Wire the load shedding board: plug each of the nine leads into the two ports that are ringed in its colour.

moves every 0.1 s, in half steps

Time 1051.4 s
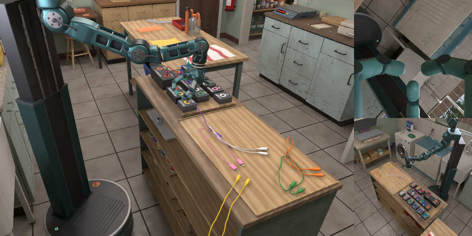C532 R506656529448568449449427454025t500480637i518510636m482510636e461609546

B520500501
B535500500
B546500499
B554500499
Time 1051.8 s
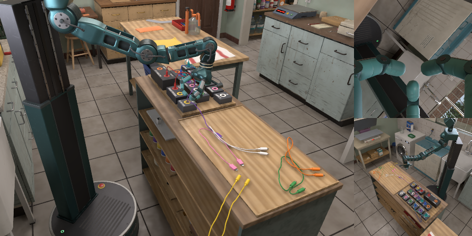C532 R517655525449568448449427454025t500480637i518510636m482510636e474609542

B559500499
B560500499
B556500499
B547500500
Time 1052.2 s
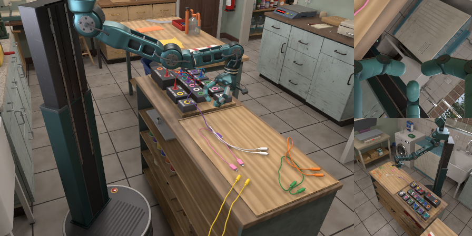C532 R542656514448568449450427454025t500480637i518510636m482510636e497609532

B537500500
B525500500
B511500500
B502500505
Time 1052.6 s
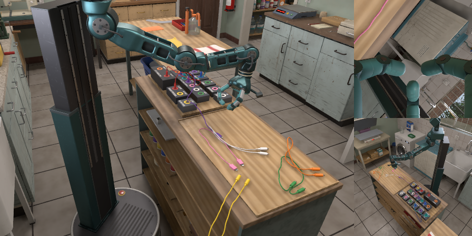C532 R554656509448568449450427454025t500480637i518510636m482510636e508609527

B500500515
B503500528
R502502504 B505500539
B506500549
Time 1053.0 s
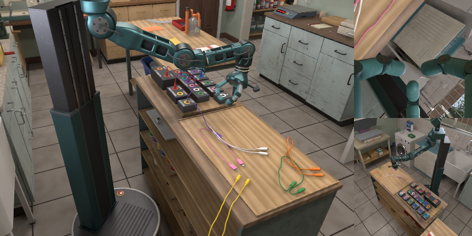C532 R554655520452568445453427451025t500480637i518510636m482510636e509609534

B507500557
B508500564
B508500569
R497498503 B509501574
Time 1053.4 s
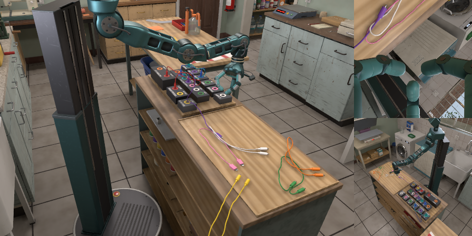C532 R557655546463568437463427443025t500480637i518510636m482510636e510609551

R500500502500498500500 B509501577
B509501578
B509501576
B509501575
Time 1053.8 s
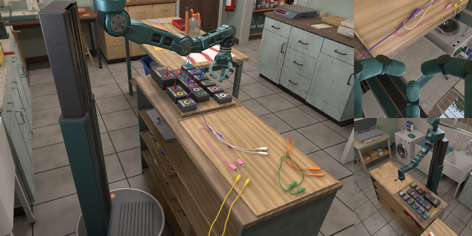C532 R553656579479568430478427435025t500480637i518510636m482510636e506609573

B509501571
B508501566
B507500558
R500500498 B506500549
